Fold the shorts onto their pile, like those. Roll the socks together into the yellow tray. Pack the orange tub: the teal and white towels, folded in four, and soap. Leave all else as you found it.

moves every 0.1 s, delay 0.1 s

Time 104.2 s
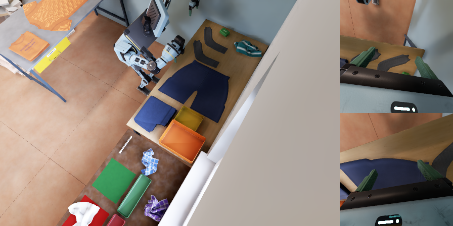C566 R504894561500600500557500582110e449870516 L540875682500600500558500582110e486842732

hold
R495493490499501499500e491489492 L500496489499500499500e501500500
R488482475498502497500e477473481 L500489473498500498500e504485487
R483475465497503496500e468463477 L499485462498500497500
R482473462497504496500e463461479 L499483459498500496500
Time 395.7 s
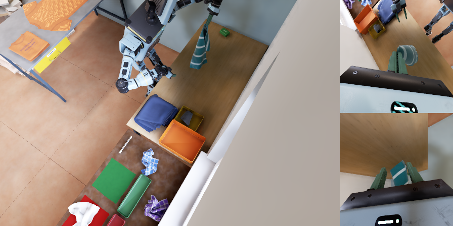C566 R491887514549576542435499576055e394846457 L554797559467583455483542589002e544796640

R509503502502498498500 L500499500494515492500
R509504502 L500499500494516491500
R509504502501498498500 L500500500493517491500
R509503502502498498500 L500500500493518490500
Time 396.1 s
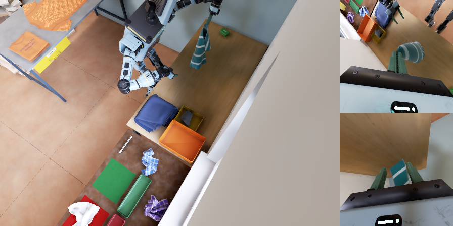C566 R495889515550574546433499574055e397848457 L554796560467583455508550586002e545797639

R509503502502498498500 L500500500493519489500
R508504502502498498503 L499500500492519489500e501500500
R508504502502498498500 L500501500492520489500
R509503502502498498500 L500500500492520489500
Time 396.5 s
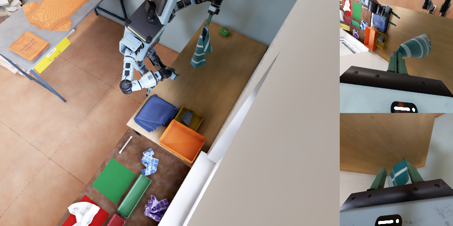C566 R499891516550571549431499572058e400850457 L554797559467583455540556573002e545798639

R509503502 L500500499492521489500
R508504502501499498500 L500500500491521488500
R508504502502498498500 L500500500491521488500
R509503502502498498500 L500500501492521488500
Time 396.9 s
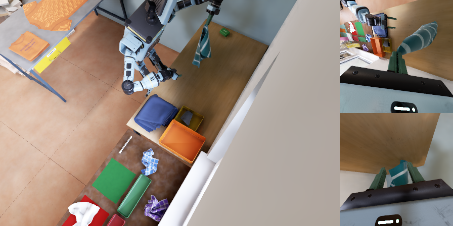C566 R503892517551568552429499570058e403852457 L554797559466583455569554548002e546800638

R509503502502498498500 L500500500492522488500e500500497
R508504502502498498500 L500500500492521488500
R508503502502498498500 L500499500492520489500
R509503502502498498500 L500499500492520489500
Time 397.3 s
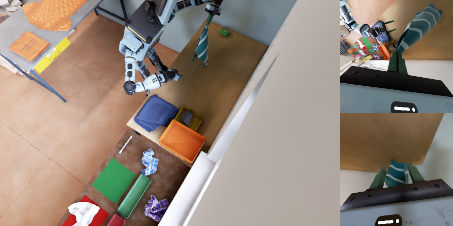C566 R506894518551565556427499568058e407854458 L554797559467583455588544516002e547801637

R509504502502498498500 L500500500492519490500
R508504502 L500501500493518490500
R508503502501499498500 L500501500493517490500
R508503502502498498500 L499499500493516491500
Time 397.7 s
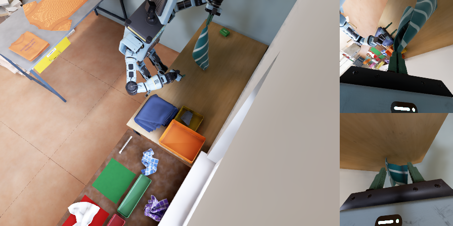C566 R510895519551562559425499566058e410857458 L555797560466583455594530484002e547803636

R508504502502498498500 L500499500494515492500e499499501
R509504502502498498500 L500500500495514492500
R509503502502498498500 L500500500495512493500
R509503502502498498500 L500500500496511494500
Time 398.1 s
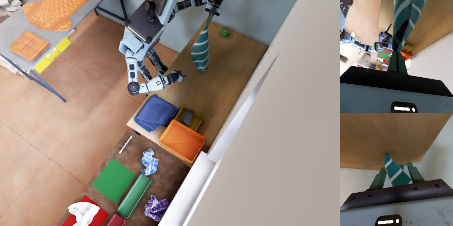C566 R514897520551559563423499563058e413860459 L554796560467583455590515460002e547803636

R508504502502498499500 L500500500497509495500
R508504502502498499503e508502502 L500500500497507497500
R508503502502498498500e508503502 L500500500498504498500
R508503502501499498500 L500500500499502498500
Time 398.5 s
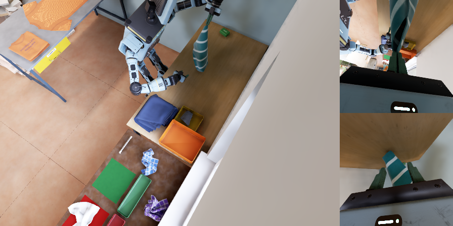C566 R518898520550556566421499561058e417862460 L554796559466583455585506447002e547803635

R505503501 L500500500499502499500
hold
hold
hold
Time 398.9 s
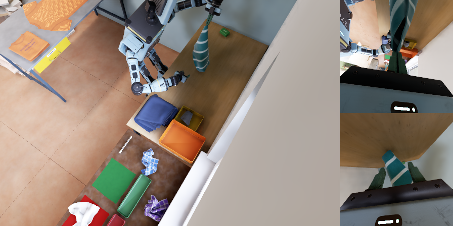C566 R520899521550554567420500560061e419863461 L555796560466583455583504445002e547803635

hold
hold
hold
hold
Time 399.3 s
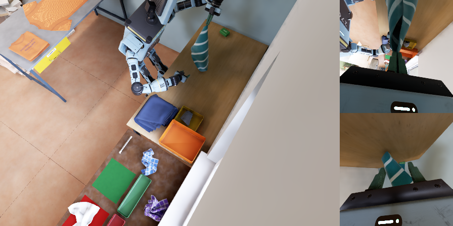C566 R520899521550554567420500560061e418863461 L555796559466583455583504445002e547804635

hold
hold
hold
hold
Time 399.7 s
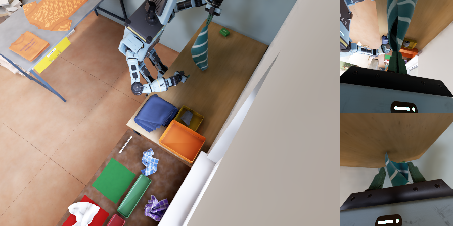C566 R520899521550554567420500560061e418863461 L555796559466583455583504445002e547804635

hold
hold
hold
hold
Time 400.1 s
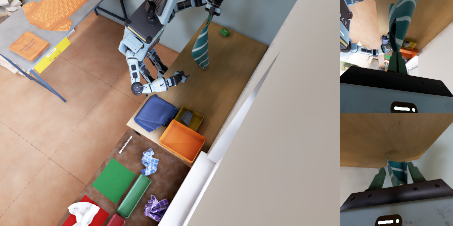C566 R520899521550554567420500560061e418863461 L555796559466583455583504445002e547804635

hold
hold
hold
hold
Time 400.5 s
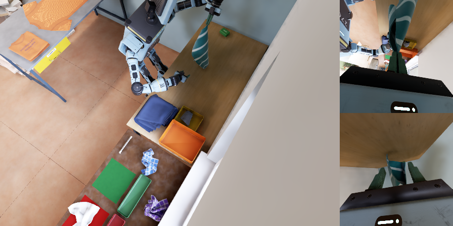C566 R520899521550554567420500560061e418863461 L555796559466583455583504445002e547804635

hold
hold
hold
hold
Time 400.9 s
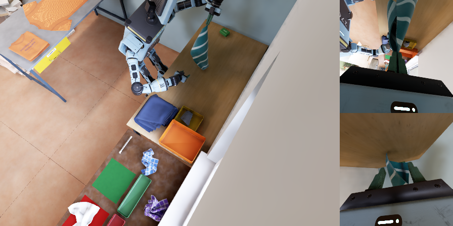C566 R520899521550554567420500560061e418863461 L555796559466583455583504445002e547804635

hold
hold
hold
hold
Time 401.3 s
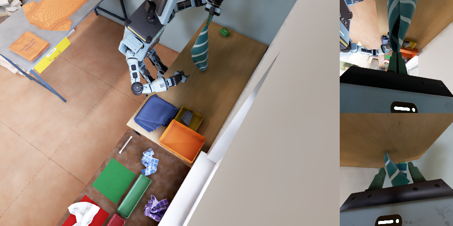C566 R520899521550554567420500560061e418863461 L555796559466583455583504445002e547804635

hold
hold
hold
hold
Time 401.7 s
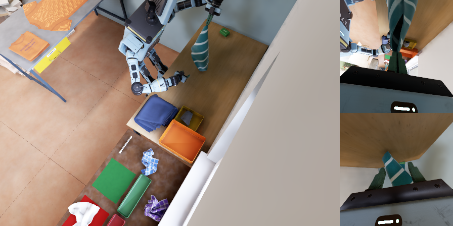C566 R520899521550554567420500560061e418863461 L555796559466583455583504445002e547804635

hold
hold
hold
hold
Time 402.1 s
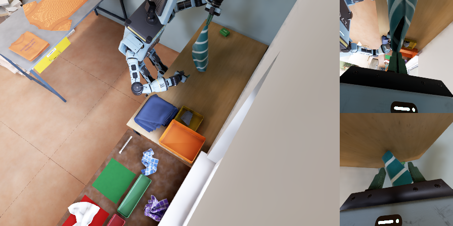C566 R520899521550554567420500560061e418863461 L555796559466583455583504445002e547804635

hold
hold
hold
hold
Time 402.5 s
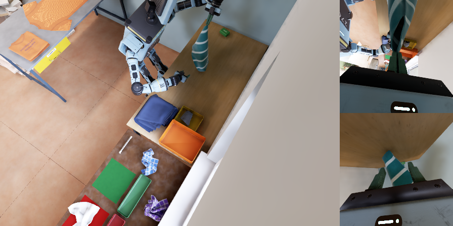C566 R520899521550554567420500560061e418863461 L555796559466583455583504445002e547804635

hold
hold
hold
hold
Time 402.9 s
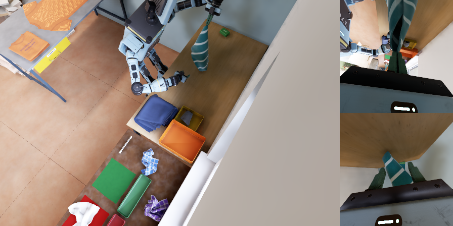C566 R520899521550554567420500560061e418863461 L555796559466583455583504445002e547804635

hold
hold
hold
hold
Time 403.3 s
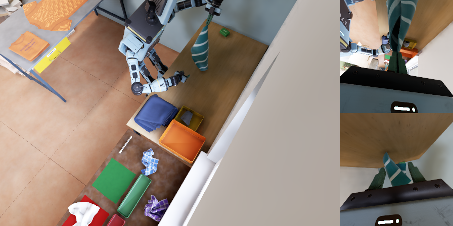C566 R520899521550554567420500560061e418863461 L555796559466583455583504445002e547804635

hold
hold
hold
hold
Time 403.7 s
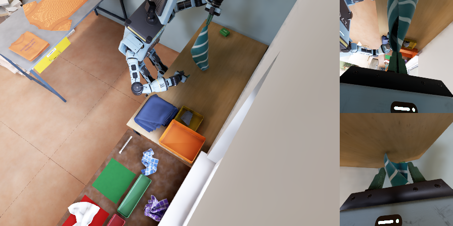C566 R520899521550554567420500560061e418863461 L555796559466583455583504445002e547804635

hold
hold
hold
hold
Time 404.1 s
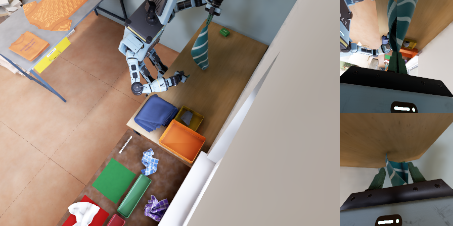C566 R520899521550554567420500560061e418863461 L555796559466583455583504445002e547804635

hold
hold
hold
hold
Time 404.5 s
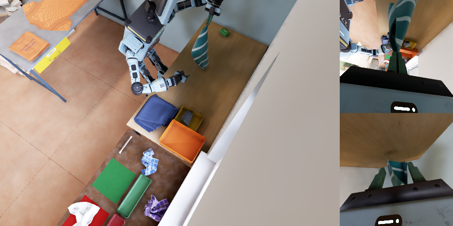C566 R520899521550554567420500560061e418863461 L555796559466583455583504445002e547804635

hold
hold
hold
hold
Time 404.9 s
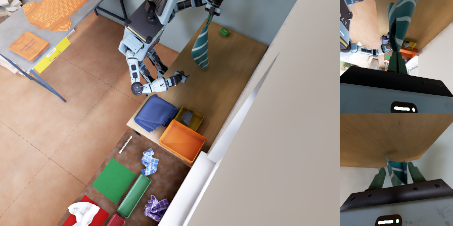C566 R520899521550554567420500560061e418863461 L555796559466583455583504445002e547804635

hold
hold
hold
hold
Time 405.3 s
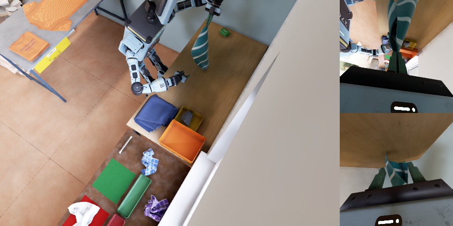C566 R520899521550554567420500560061e418863461 L555796559466583455583504445002e547804635

hold
hold
hold
hold
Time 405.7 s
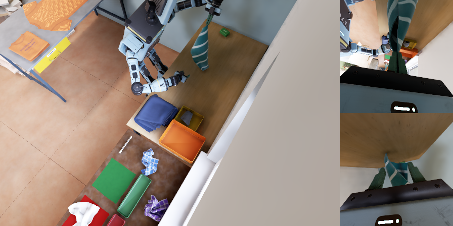C566 R520899521550554567420500560061e418863461 L555796559466583455583504445002e547804635

hold
hold
hold
hold
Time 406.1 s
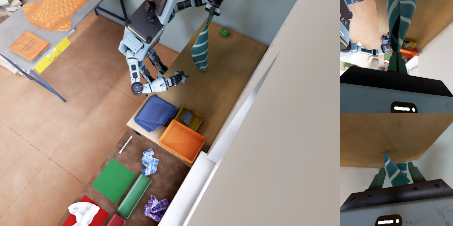C566 R520899521550554567420500560061e418863461 L555796559466583455583504445002e547804635

hold
hold
hold
hold
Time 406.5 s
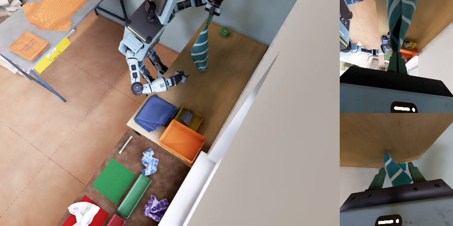C566 R520899521550554567420500560061e418863461 L555796559466583455583504445002e547804635

hold
hold
hold
hold
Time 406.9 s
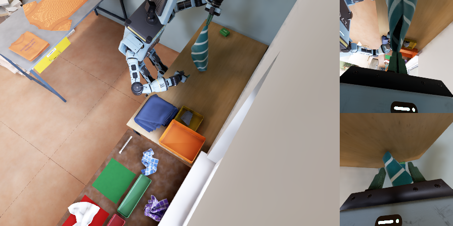C566 R520899521550554567420500560061e418863461 L555796559466583455583504445002e547804635

hold
hold
hold
hold
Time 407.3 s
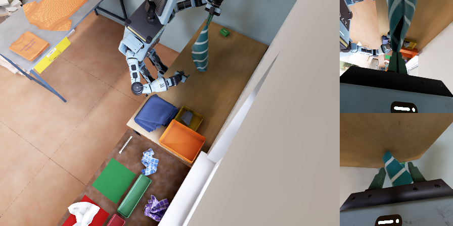C566 R520899521550554567420500560061e418863461 L555796559466583455583504445002e547804635

hold
L500500500500499500500
L500500500501498501500
L500500500502497502500
L499501500502496502500
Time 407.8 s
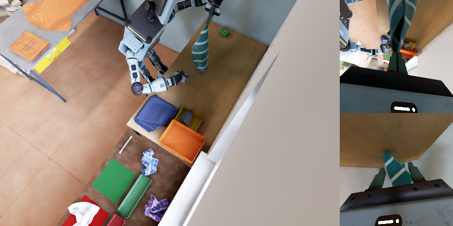C566 R520899521550554567420500560061e418863461 L555797560466583455584505447002e548804635

L500501500502494503500
L500501500502493504500
L500501500503492505500
L500501500504491505500
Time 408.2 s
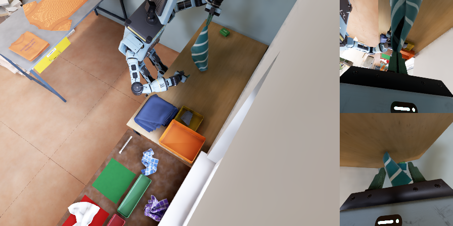C566 R520899521550554567420500560061e418863461 L554797559467583455589511455002e548804636

L500501500504490506500
L500501500504490506500
L500502500504489506500
L500501500504488506500
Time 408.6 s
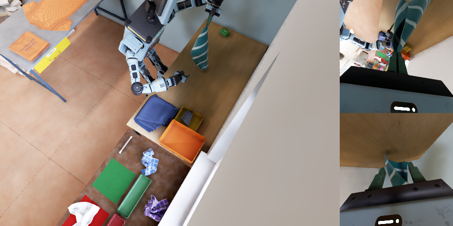C566 R520899521550554567420500560061e418863461 L554798559466583455593522470002e548804636

L500501500505489506500
L500501501505489506500
L500502500504489506500e500498504
L501502500504489506500
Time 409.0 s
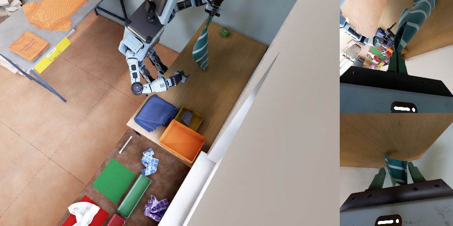C566 R520899521550554567420500560061e418863461 L554798559467583455594532489002e548804637

L500501501504490506500
L500501500504491506500
L500501500503491505500
L500501500503492504500
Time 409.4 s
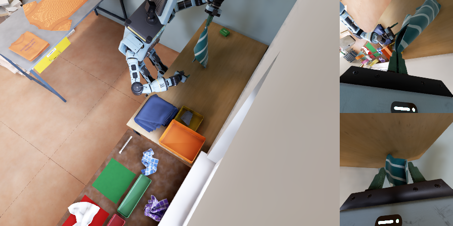C566 R520899521550554567420500560061e418863461 L555799560466583455591540505002e548803638

L500500500503494504500
L500500500502495503500
L499501500501496502500
L500500500501498501500
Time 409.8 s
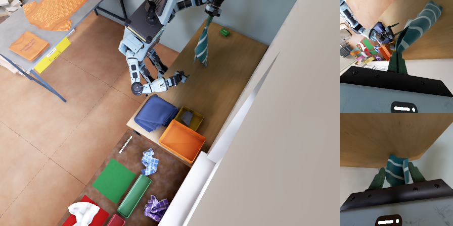C566 R520899521550554567420500560061e418863461 L554799560466583455589544515002e548803638

L500500500
hold
L500500500
hold
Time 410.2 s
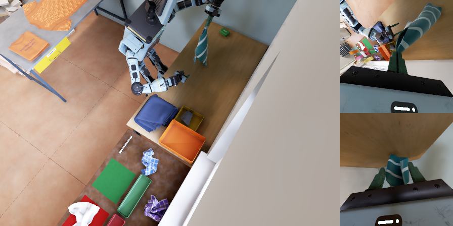C566 R520899521550554567420500560061e418863461 L554800559466583455588545516002e548803638

hold
hold
hold
hold
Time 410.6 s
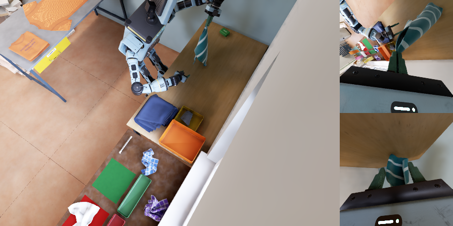C566 R520899521550554567420500560061e418863461 L554799560466583455588545516002e548803638

hold
hold
hold
hold
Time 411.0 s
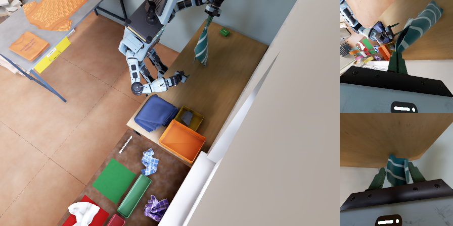C566 R520899521550554567420500560061e418863461 L554799560466583455588545516002e548803638

hold
hold
hold
hold
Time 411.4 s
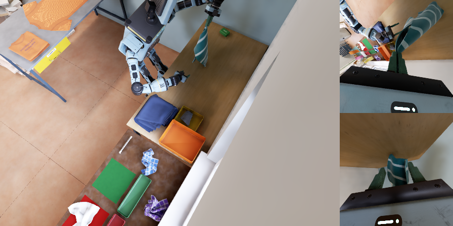C566 R520899521550554567420500560061e418863461 L554799560466583455588545516002e548803638

hold
hold
hold
hold
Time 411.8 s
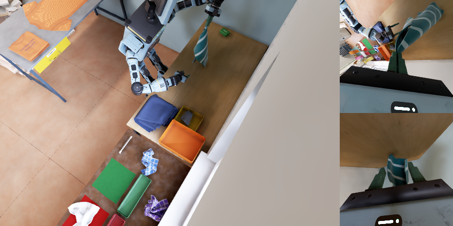C566 R520899521550554567420500560061e418863461 L554799560466583455588545516002e548803638

hold
hold
hold
hold
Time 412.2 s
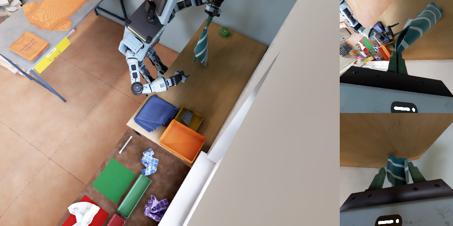C566 R520899521550554567420500560061e418863461 L554799560466583455588545516002e548803638

hold
hold
hold
hold
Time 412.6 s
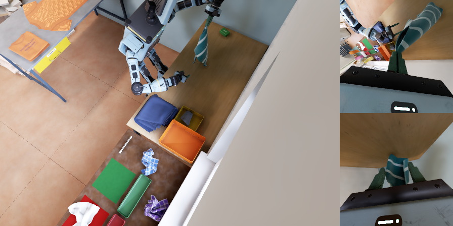C566 R520899521550554567420500560061e418863461 L554799560466583455588545516002e548803638

hold
hold
hold
hold
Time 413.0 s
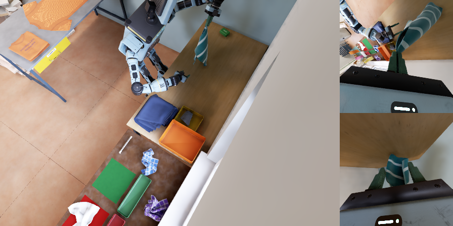C566 R520899521550554567420500560061e418863461 L554799560466583455588545516002e548803638

hold
hold
R508502512503497498496
R515503523505494497494
